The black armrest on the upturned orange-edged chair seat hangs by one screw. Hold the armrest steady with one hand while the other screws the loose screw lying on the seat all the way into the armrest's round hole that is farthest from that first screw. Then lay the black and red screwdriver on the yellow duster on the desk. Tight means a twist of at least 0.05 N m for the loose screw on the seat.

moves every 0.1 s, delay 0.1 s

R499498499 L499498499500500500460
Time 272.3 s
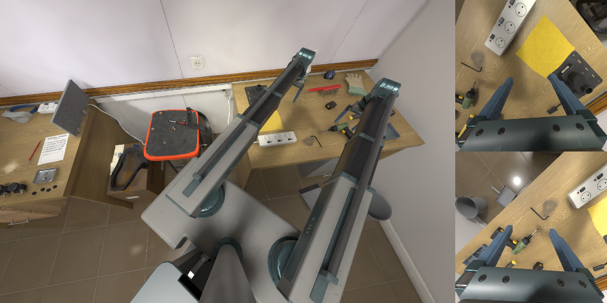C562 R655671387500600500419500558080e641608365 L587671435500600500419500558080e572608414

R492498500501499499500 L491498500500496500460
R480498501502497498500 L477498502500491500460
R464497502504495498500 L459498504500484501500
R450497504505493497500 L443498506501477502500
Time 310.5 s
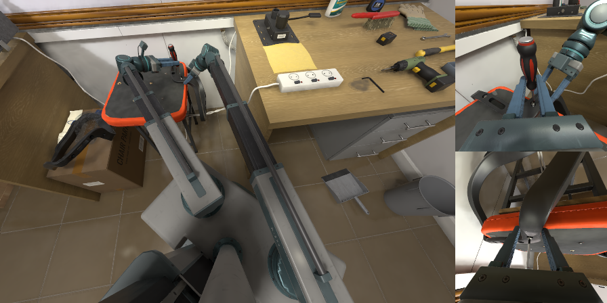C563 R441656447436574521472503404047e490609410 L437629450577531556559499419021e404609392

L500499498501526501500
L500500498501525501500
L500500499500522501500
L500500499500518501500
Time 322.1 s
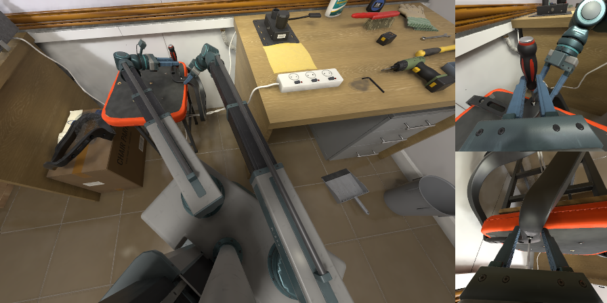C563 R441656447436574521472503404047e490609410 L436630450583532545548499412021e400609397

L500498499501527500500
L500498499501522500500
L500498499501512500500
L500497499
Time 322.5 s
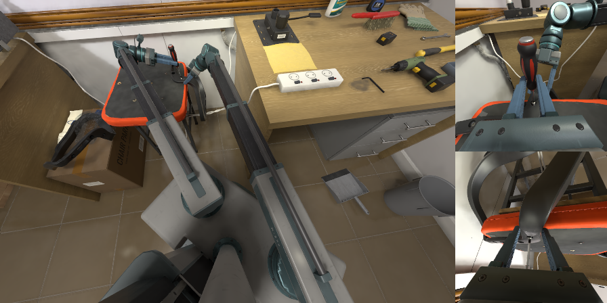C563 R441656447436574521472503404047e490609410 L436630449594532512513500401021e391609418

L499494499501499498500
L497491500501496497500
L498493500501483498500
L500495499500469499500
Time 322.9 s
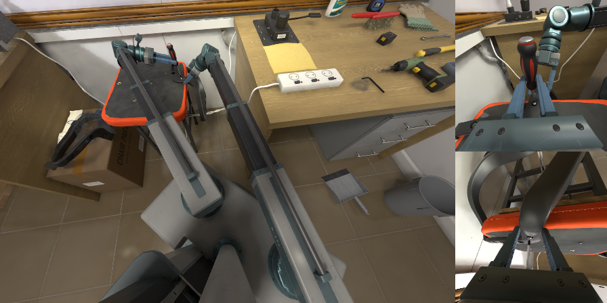C563 R441656447436574521472503404047e490609410 L436628450594530517518501402021e390609419

L501496499500457499500
L501497500500451499500
L500498499500449500500
L499499499500450500500
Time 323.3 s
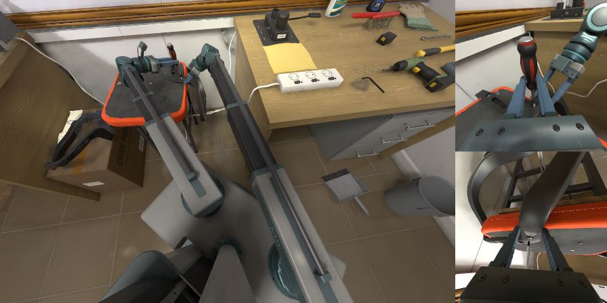C563 R441656447436574521472503404047e490609410 L436628450559529575579500439021e413609381

L499499499500451500500
L499499499500454500500
L499498498501463500500
L499496498501474501500
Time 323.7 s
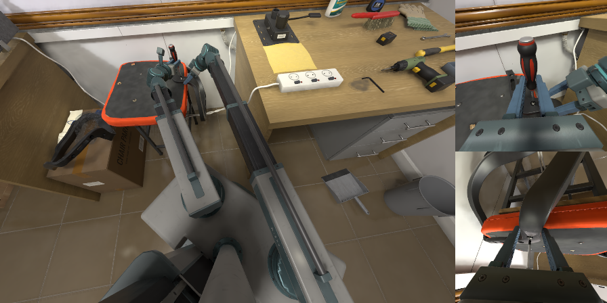C563 R441656447436574521472503404047e489609410 L436629450507530595600499493021e438609368

L499497499501482501500
L500499500500486500500
L501499500500490499500
L501499500500495500500
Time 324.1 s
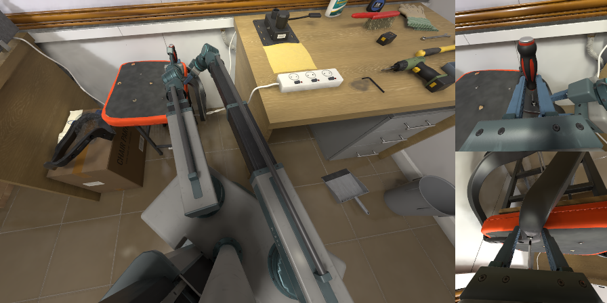C563 R441656447436574521472503404047e489609410 L435629450481530593598499520021e454609367

hold
L500498499
hold
L500498499
hold
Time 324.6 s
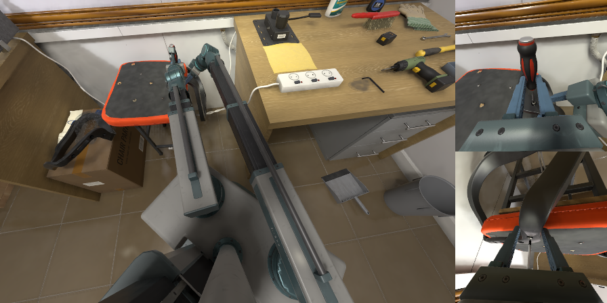C563 R441656447436574521472503404047e489609410 L435629450480530593598500521021e455609367

hold
L500499500500500500500
L500500500
L500500500500500500500
L500500500499500500500
L500500501499501499500
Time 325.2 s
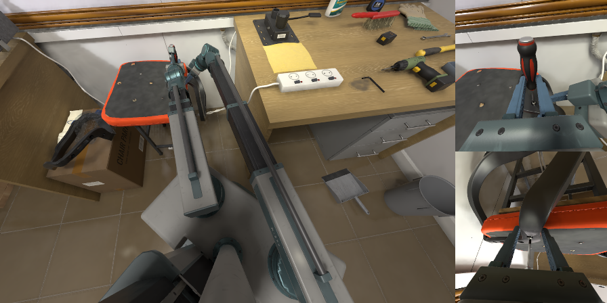C563 R441656447436574521472503404047e490609410 L435629450480531593598500521021e454609368

L500501501499504499500
L500502501498508500500
L501502501498509500500
hold
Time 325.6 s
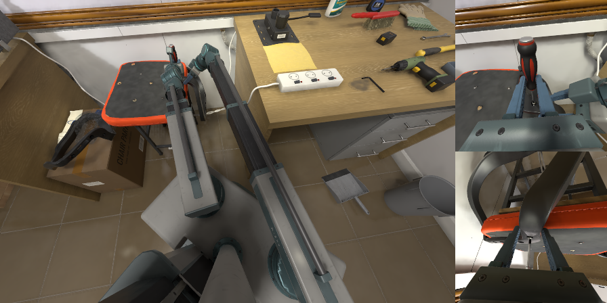C563 R441656450436574521473503404047e489610414 L435629454486531594599499515021e452610371

hold
hold
L501499499500501500500
L500497498501500500500
L500497498501495500500
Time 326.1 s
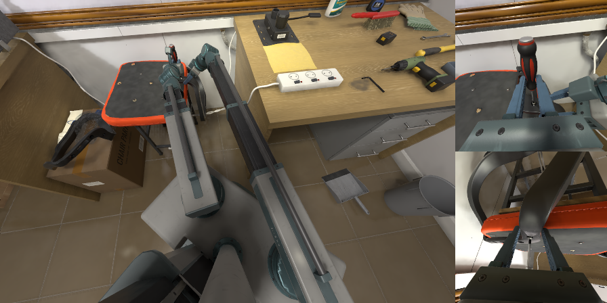C563 R441656450436574521473503404047e490610414 L435629454489531594599500512021e450610371

L500497499500490500500
L501497500500492500500
hold
hold
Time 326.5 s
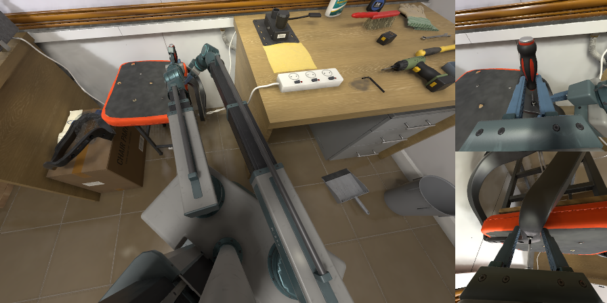C563 R441656447436574521472503404047e489609410 L435629450480530593598500521021e454609368

hold
L500498499
hold
L500499500
hold
L500499500499500500500
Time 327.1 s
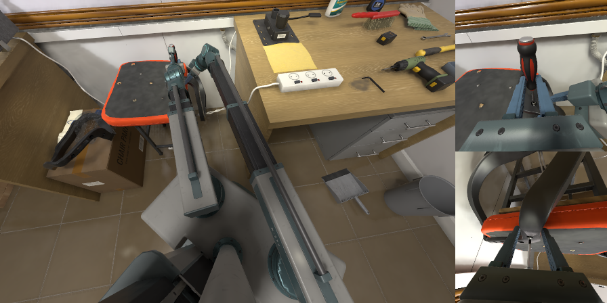C563 R441656447436574521472503404047e490609410 L435629450480531593598500521021e454609368

L500500500499501500500
L500500500499503500500
L500499500499504500500
L500499499499505500500
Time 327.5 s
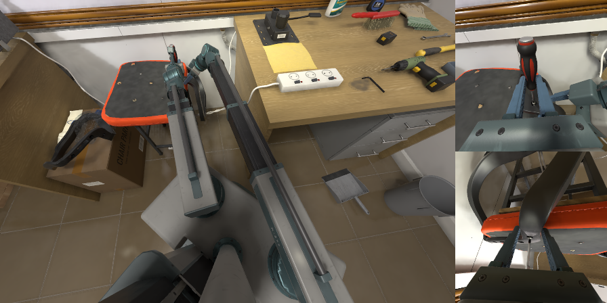C563 R441656447436574521472503404047e490609410 L435630451483532593598500518021e453609368

L500499499499507500500
hold
hold
hold
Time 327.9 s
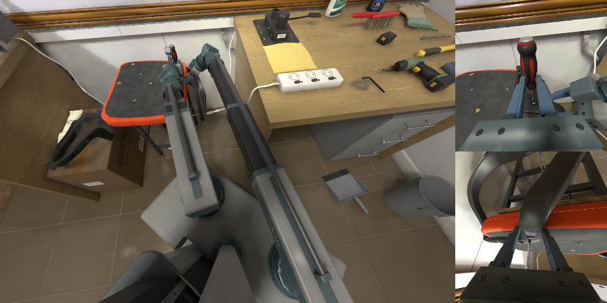C563 R441656447436574521472503404047e490609410 L435630451490532594599499511021e449609368

L501499500499505500500
L501500500499510500500
L502500500499516500500
L502500500499522501500
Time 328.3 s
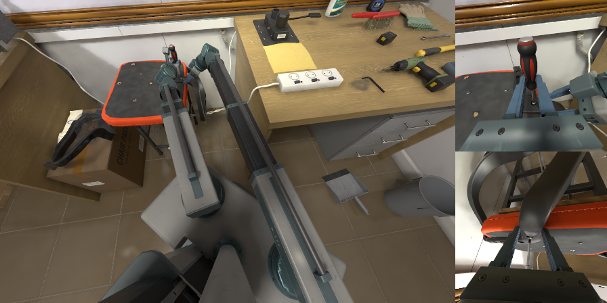C563 R441656447436574521472503404047e489609410 L435630451499532595600499502021e446609368

L503500500499527501500
L503500500499530501500
L503499500500531501500
L503499500500531501500
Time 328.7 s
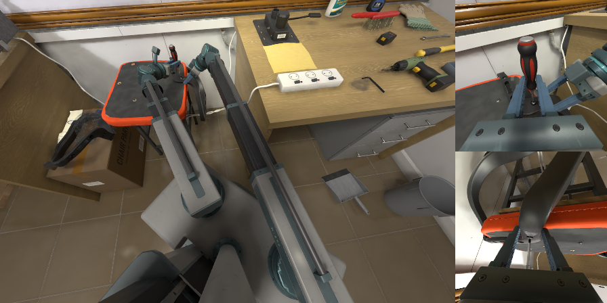C563 R441656447436574521472503404047e489609410 L436630451536532588593499462021e428609373

L502499500500531501500
L502499499500531501500
L502499499500531501500
L502499498500531501500
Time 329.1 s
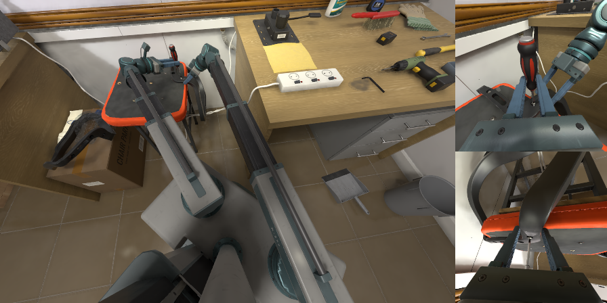C563 R441656447436574521472503404047e490609410 L437630450571532563567500425021e408609387

L501499498500531501500
L501498498500530501500
L501498499500527501500
L500498499500522501500
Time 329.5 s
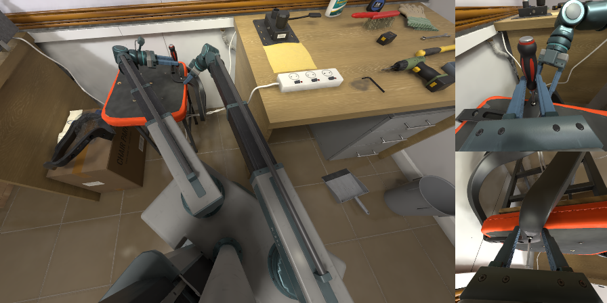C563 R441656447436574521472503404047e490609410 L437630450591532526528500404021e394609409

L500498499500513501500
L500497499501504500500
L499494499501500499500
L498492500501496498500
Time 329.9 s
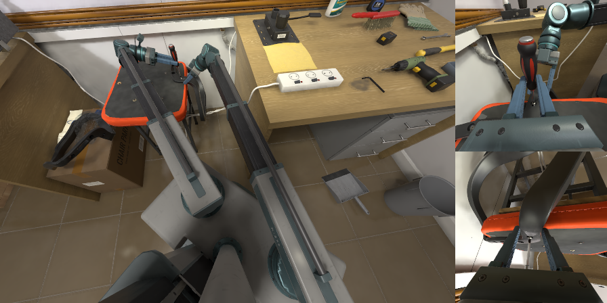C563 R441656447436574521472503404047e490609410 L437629449594531512513500401021e391609420

L499493500500483498500
L500494500500469499500
L500496500500457500500
L500497500500451500500
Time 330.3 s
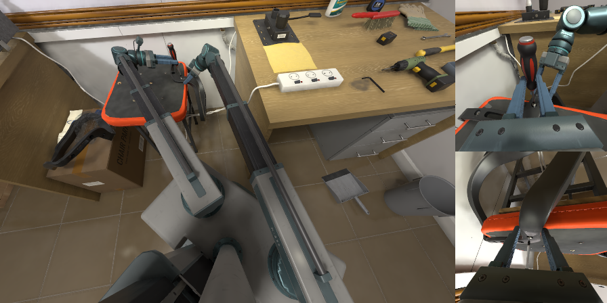C563 R441656447436574521472503404047e490609410 L436628450586529541543500410021e394609407

L500497500500449500500
L499498500500449500500
L498499500499451500500
L497499499499455500500
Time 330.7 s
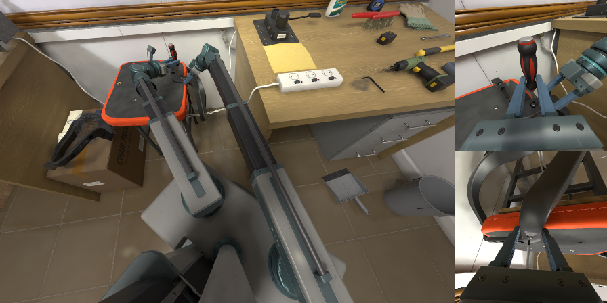C563 R441656447436574521472503404047e490609410 L436628450536530588593499462021e421609375

L498497498500464501500
L499496498501474501500
L500497499500481500500
L500498500500486500500
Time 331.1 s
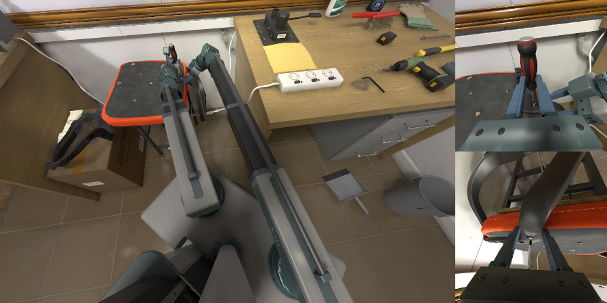C563 R441656447436574521472503404047e490609410 L435628450488530595599500513021e450609367

L500498500500490500500
L500499500
hold
hold
